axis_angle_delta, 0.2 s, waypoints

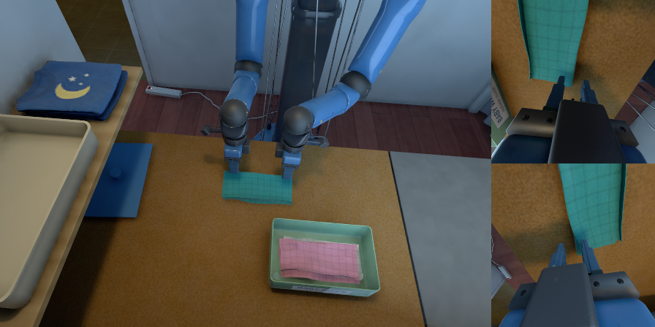R 430 -231 42, 7 1 -100, 100 -3 7, 33. L 436 -64 43, 6 0 -100, -100 3 -6, 33. Base. Camera 969 -162 862, -55 -4 -83, -9 100 2

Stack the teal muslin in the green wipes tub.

right position: 0.0 0.0 0.0
left position: 0.0 0.0 0.0
base: 0.0 0.0 0.0
